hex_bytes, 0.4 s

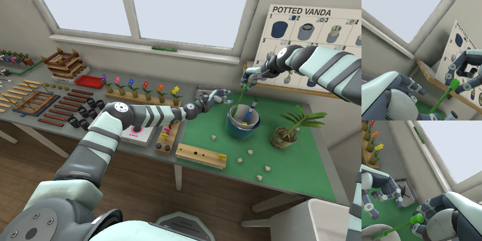R 276 393 490, -5 100 -2, -25 1 97, 4, tips 12 32 104, 20 52 106, 4 44 104, -8 36 48. L 225 444 487, 99 0 -11, -11 1 -99, 25, tips 13 -13 104, 13 -65 106, 5 -36 62, -8 -34 55. Base. Head 15 51. Camera 1445, 0 78 62, 100 0 0

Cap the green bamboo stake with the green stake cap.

80180280B79F8327FAFFF8008008008008008008008008008008008008007FF7FB800800800AED800800800800800800800800800800800800800800800800800
